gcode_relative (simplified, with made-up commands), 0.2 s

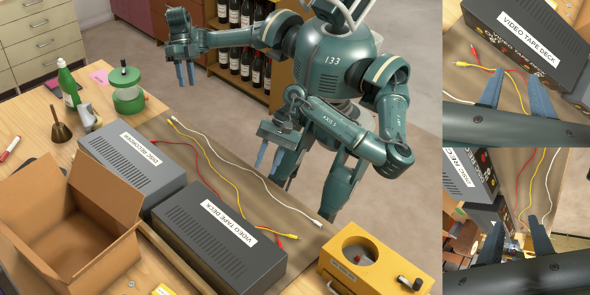R 452 -256 273, 29 51 -81, -93 -4 -36, 34. L 523 162 237, 58 8 -81, 38 -90 18, 34. Base. Camera 1202 750 1133, -49 -55 -68, -74 68 -2

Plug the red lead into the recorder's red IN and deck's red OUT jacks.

T1 G91 G1 X10.0 Y-22.2 Z-21.0 A-8.2 B-1.0 C1.5 S34.3
T2 G91 G1 X-5.4 Y8.7 Z-17.6 A-2.3 B1.3 C7.1 S34.2
